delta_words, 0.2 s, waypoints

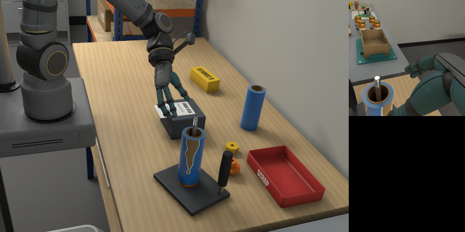R 51 482 804, 55 80 -25, -41 0 -91, 81, tips 13 -8 104, 20 86 105, 6 86 105. Base. Camera 707, 4 54 84, 100 -8 0

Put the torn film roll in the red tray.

R left 4 down 1 near 6 tipaway 0t500500500i500500500m500500500 B500500500
